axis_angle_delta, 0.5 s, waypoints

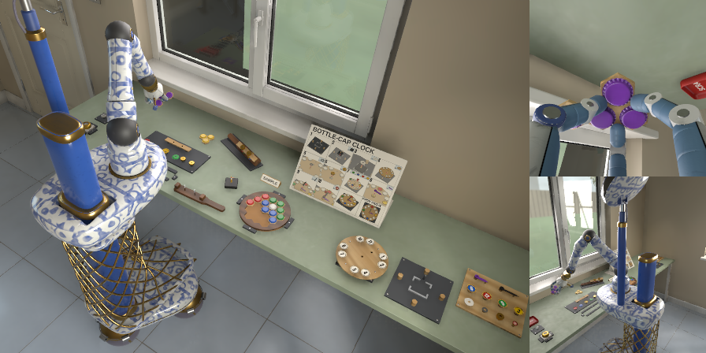R 523 292 156, 51 33 -80, -29 94 20, 31, tips 0 -22 147, 21 12 147, -21 12 147. Base. Camera -749 -1048 1352, 64 35 -69, 53 -84 6

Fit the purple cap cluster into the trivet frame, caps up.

position: 0.4 -12.8 0.5; rotation: 0.54 -0.20 -0.82 33.6; gripper: 1.6; thumb: 0.0 1.2 -0.5; index: -1.5 -0.9 -0.8; middle: 1.5 -0.8 -0.7
base: 0.0 0.0 0.0
